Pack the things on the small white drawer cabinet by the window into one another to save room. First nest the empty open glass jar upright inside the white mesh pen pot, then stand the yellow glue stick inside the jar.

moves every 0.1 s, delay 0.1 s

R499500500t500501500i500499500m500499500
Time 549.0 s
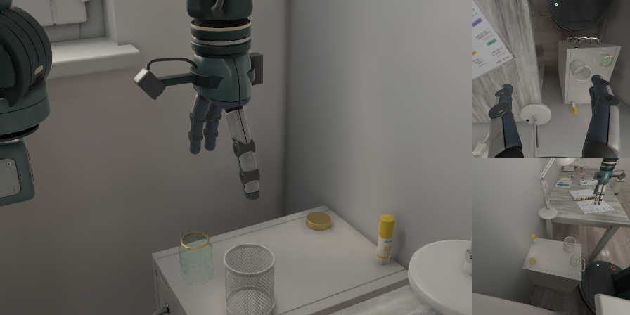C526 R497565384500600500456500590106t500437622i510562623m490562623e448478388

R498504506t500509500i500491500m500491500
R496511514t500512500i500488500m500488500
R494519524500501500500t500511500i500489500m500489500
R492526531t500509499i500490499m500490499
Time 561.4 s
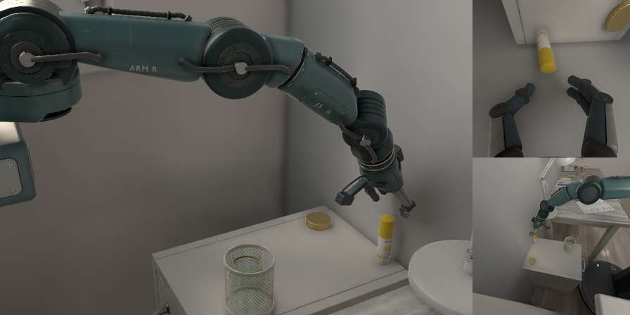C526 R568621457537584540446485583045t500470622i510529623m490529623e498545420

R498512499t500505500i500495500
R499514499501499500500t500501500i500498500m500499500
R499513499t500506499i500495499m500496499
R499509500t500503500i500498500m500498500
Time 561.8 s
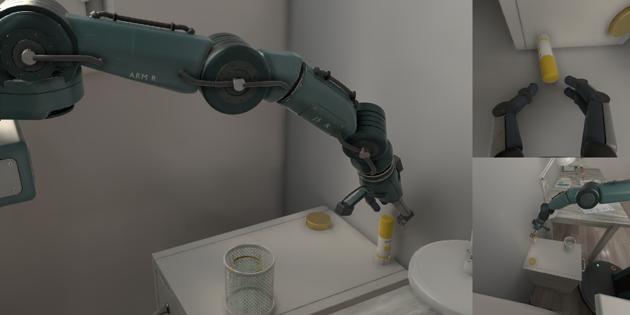C526 R568626457536584541445484582037t500474622i510525623m490525623e498551420

R498505500t500508498i500494498m500494499
R498502499t500499500i500500501m500500501
Ri500501500
hold
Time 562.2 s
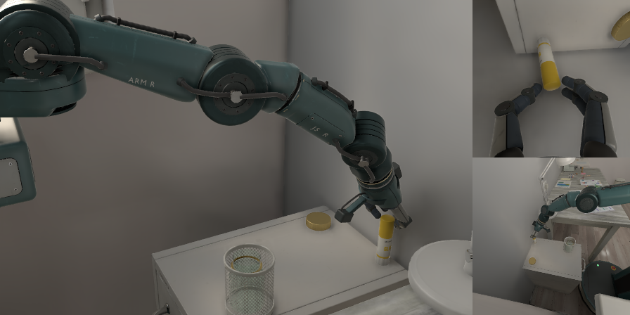C526 R568629457536584541445484582029t500479621i510522623m490522623e497555421

Ri500501500m500501500
Rt500503501i500496500m500495500
Rt500511501i500488500m500487500
Rt500511500
Rt500503499i500499499m500498499
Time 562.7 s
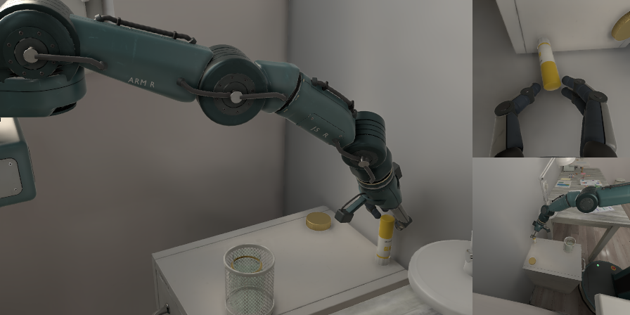C526 R568629457536584541445484582026t500479622i510520623m490519624e497555421

Rt500504498i500496498m500498498
Rt500508496i500493497m500496497
Rt500510496i500491497m500494497
hold
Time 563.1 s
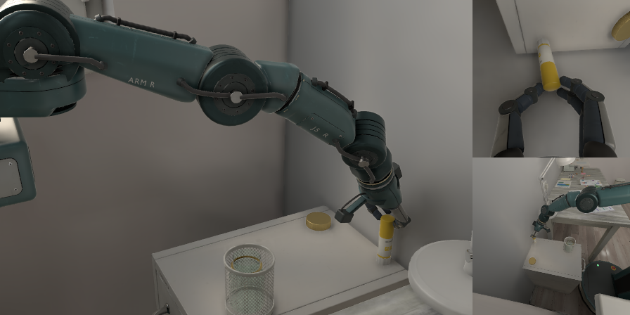C526 R568629457536584541445484582018t500483622i510517623m490514622e497555421

Rt500505499i500493498m500498500
hold
Ri500492498
Rt500506498
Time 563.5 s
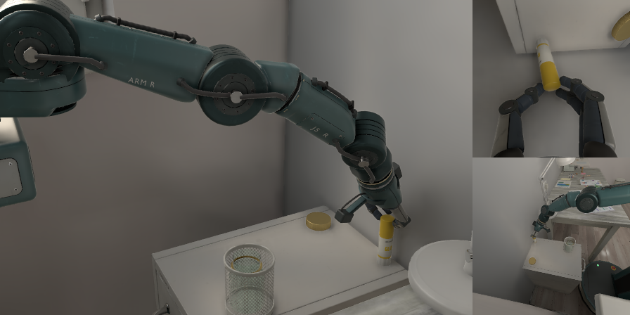C526 R568629457536584541445484582017t500484622i510517623m490512622e497555421

hold
hold
hold
hold
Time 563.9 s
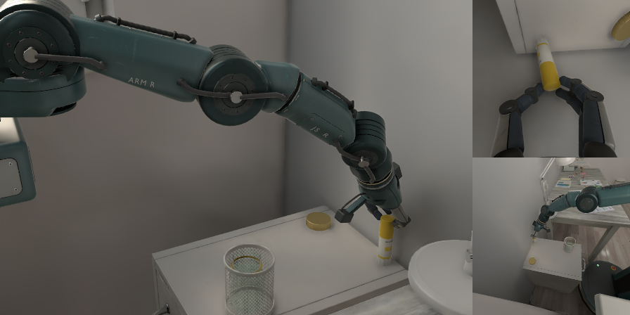C526 R568629457536584541445484582017t500484622i510517623m490512622e497555421

R497491499
R495482498
R492473496
R487466494500501500500
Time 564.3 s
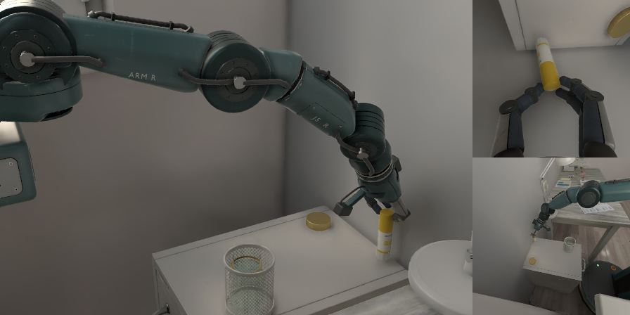C526 R567625456537584541445484582017t500484622i510517623m490512622e497550419

R481461492500504500500
R475459490500508500500t500507498i500491497m500497499
R469462488500514500500t500508497m500496499
R464468486500518501500t500509497i500490497
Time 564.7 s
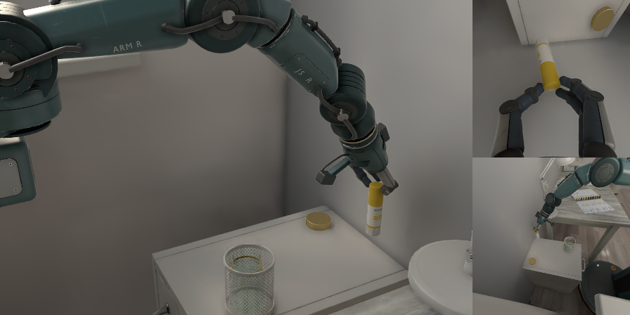C526 R558608452541583537453484587016t500484622i510517623m490512622e493529414

R459475484500519501500i500489497m500495499
R456482483500519500500t500509497
R454489482500520500500
R454494481499520501500
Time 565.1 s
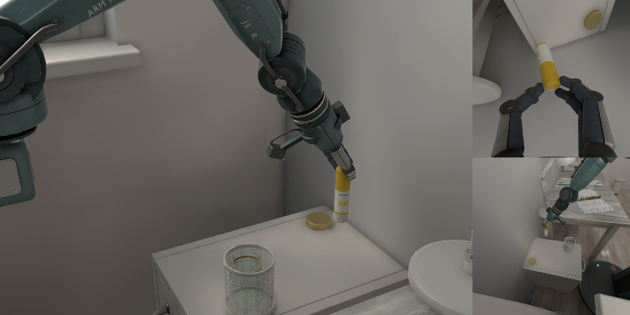C526 R542598445550583525479484596016t500484622i510517623m490511622e482508412

R454499481499520501500e477482505
R453501481499520501500
R452502480500520501500
R454504481500519501500
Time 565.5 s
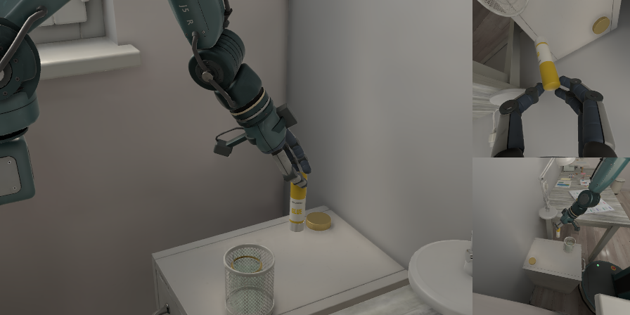C526 R525597437554583511505484599015t500484622i510517623m490511622e471499414

R460506483499517500500
R466506486499513500500
R474506490500508501500
R483504493t500506498i500491497m500499499
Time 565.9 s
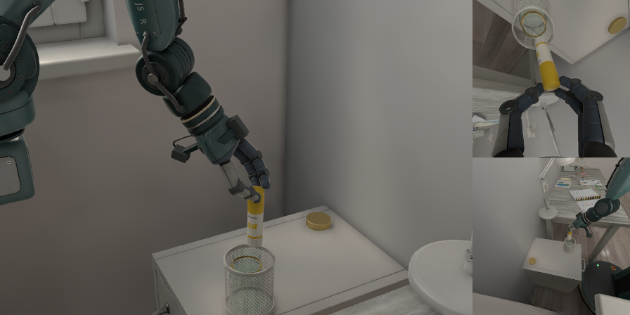C526 R506599429555583497529484594015t500484622i510517623m490511622e464497418

R491502496
hold
hold
R500500500
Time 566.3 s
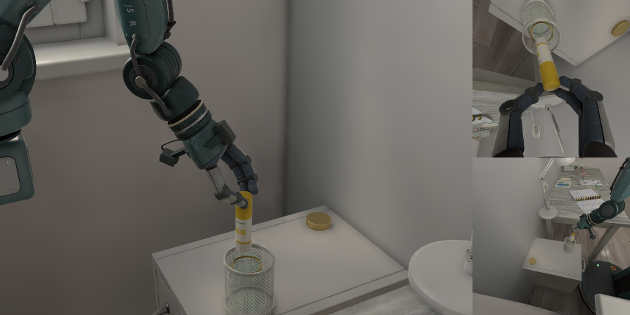C526 R503600428554584496531484594016t500484622i510517623m490512622e462497418

R500500500
hold
R500500500
hold
R500500500
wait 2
R500506499502500499500
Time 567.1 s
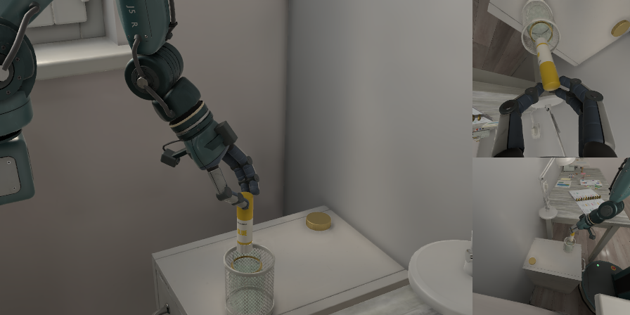C526 R503600428554584496531484594016t500484622i510517623m490512622e462497418

R501513499503500498500
R501517499503500499500
R500520499
R500524499e505523505
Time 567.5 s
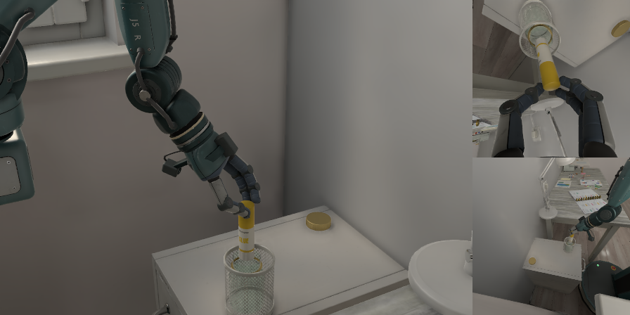C526 R504605428555583499531481593016t500484622i510517623m490512622e463502418

R500528500e504527506
R499528500
R499525500
R499521499t500507498
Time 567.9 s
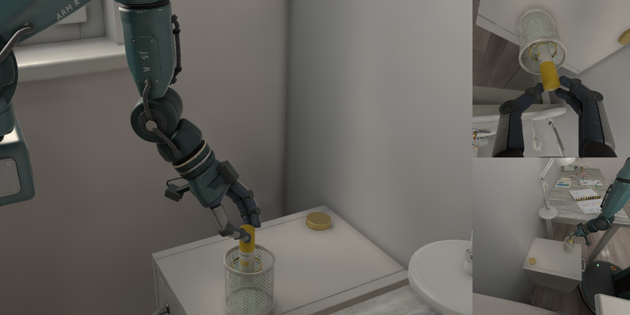C526 R504616428555583499531481593016t500484622i510517623m490512622e466513421

R500517499
R500511500i500490497
R499506500i500490496
R499503499
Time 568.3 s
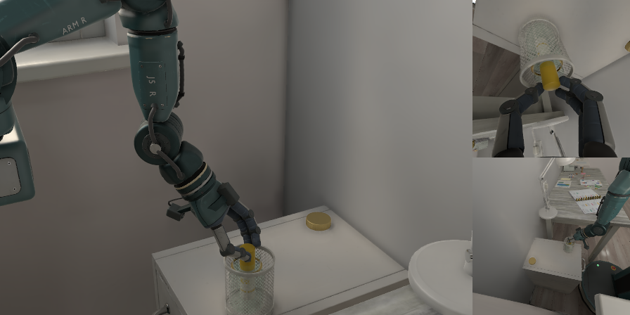C526 R504624428555583499531481593016t500484622i510517623m490512622e468520423

hold
hold
hold
R499498500t500504499i500495499m500499500
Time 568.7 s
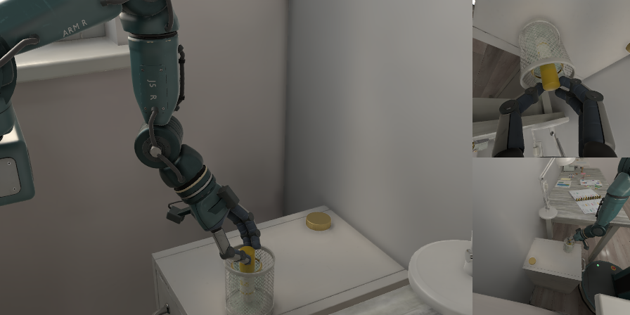C526 R504625428555583499531481593016t500484622i510516623m490511622e468521423

Rt500501500i500500501m500500501
R499496500t500499500i500502500m500502500
R500493500t500497500i500502500m500503500
R500488500t500496499i500503499m500504499
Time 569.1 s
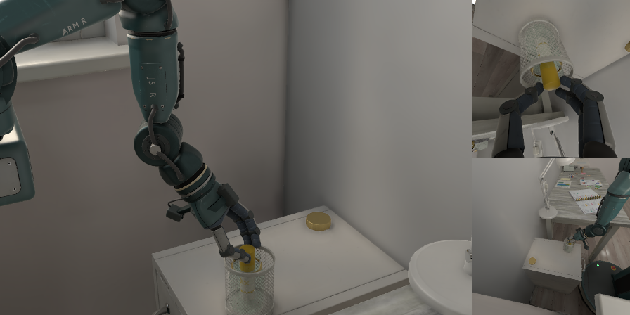C526 R504624428555583499531481593019t500482623i510519624m490512623e468520423

R499482500t500496500i500504500m500504500
R499474499t500497500i500502500m500506501
R499466499i500501500m500505501
R500460499m500504501
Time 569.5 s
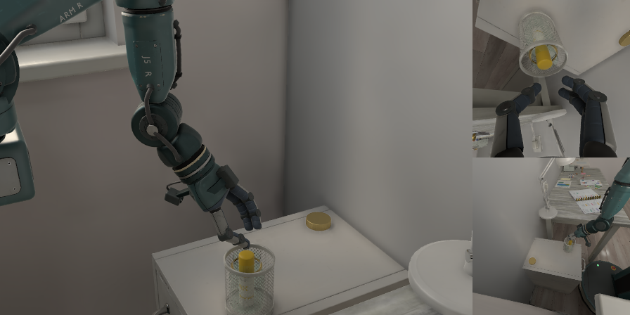C526 R504615428555583499531481593027t500479622i510521623m490517623e466513421

R500457500m500503500e487464485
R499462500
R499470500
R499484500
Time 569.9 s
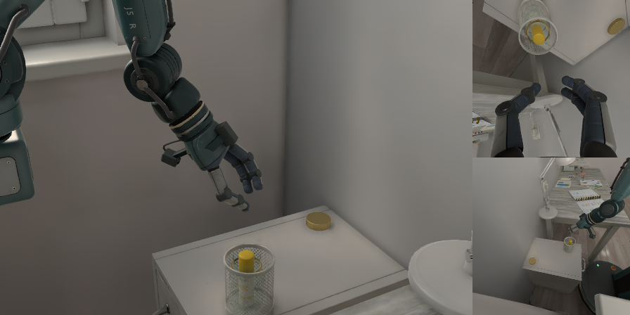C526 R504598428555583499531480593029t500478622i510521623m490521623e461498416

R500495500
hold
hold
hold
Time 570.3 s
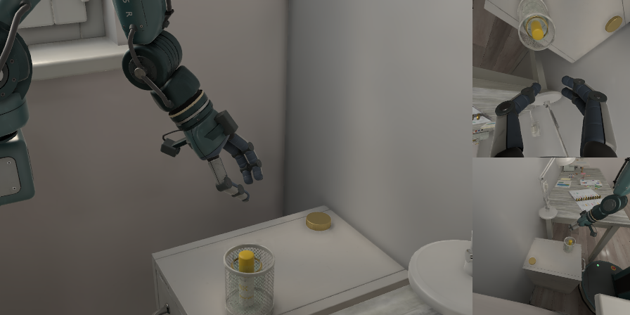C526 R504596428555583499531481593029t500478622i510521623m490521623e460494414

hold
hold
hold
hold
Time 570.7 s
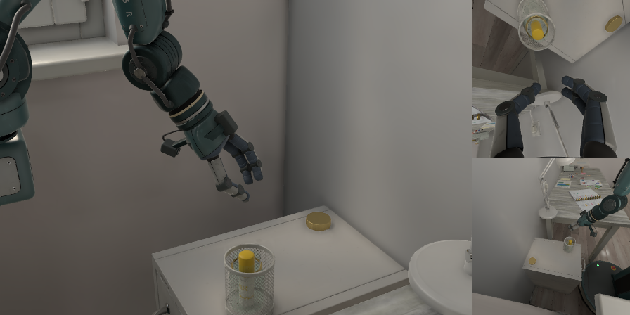C526 R504596428555583499531481593029t500478622i510521623m490521623e460494414

hold
hold
hold
hold
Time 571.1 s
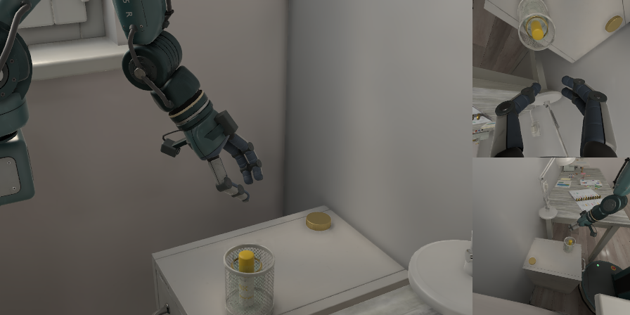C526 R504596428555583499531481593029t500478622i510521623m490521623e460494414

done
